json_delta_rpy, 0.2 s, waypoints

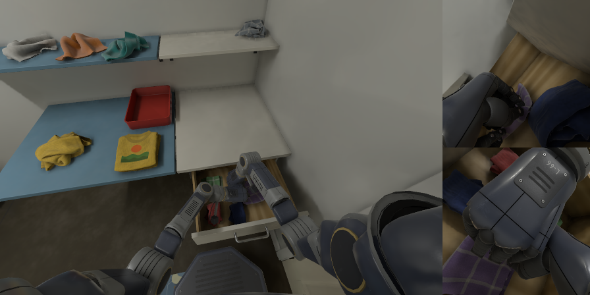R 452 -175 620, 8 -40 -91, 0 92 -40, 0, tips 17 37 124, 21 50 126, 8 50 125, -13 47 122, -28 49 109. L 382 -175 624, 16 -38 -91, 17 92 -36, 0, tips 15 -42 124, 22 -54 126, 4 -48 126, -13 -47 122, -28 -49 109. Base. Head -10 52. Camera 106 -22 1412, 61 -10 -79, -17 -98 -1

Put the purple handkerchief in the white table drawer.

{"right": {"position": {"x": 1.2, "y": 2.2, "z": -5.9}, "rotation": {"roll": 0.0, "pitch": -0.2, "yaw": 0.1}, "thumb": {"thumb_x": 3.6, "thumb_y": 39.0, "thumb_z": -22.6}, "index": {"index_x": -3.0, "index_y": -24.1, "index_z": -12.4}, "middle": {"middle_x": -3.4, "middle_y": -11.1, "middle_z": -6.3}, "ring": {"ring_x": 0.0, "ring_y": -0.1, "ring_z": 0.0}, "little": {"little_x": 0.5, "little_y": 0.7, "little_z": 0.0}}, "left": {"position": {"x": -0.7, "y": 2.5, "z": -6.9}, "rotation": {"roll": 0.1, "pitch": 0.1, "yaw": 0.1}, "thumb": {"thumb_x": 5.9, "thumb_y": -39.8, "thumb_z": -24.0}, "index": {"index_x": -3.3, "index_y": 25.2, "index_z": -12.4}, "middle": {"middle_x": 1.5, "middle_y": 12.9, "middle_z": -7.3}, "ring": {"ring_x": 0.0, "ring_y": -0.6, "ring_z": -0.1}, "little": {"little_x": -0.1, "little_y": -0.7, "little_z": 0.0}}}
